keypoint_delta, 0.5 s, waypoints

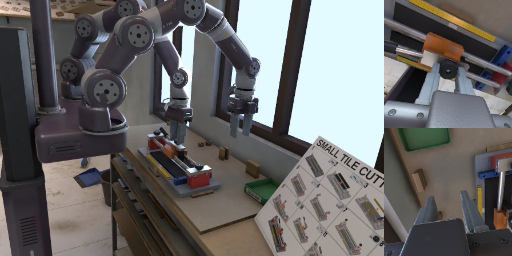R 185 303 930, 0 100 0, -87 0 -49, 42. L -32 356 977, -1 100 0, 68 1 -74, 29. Base. Camera 497, 2 30 95, 100 -6 0

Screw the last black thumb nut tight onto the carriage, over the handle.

R501500500 L502501499462499518542500484 B500500500
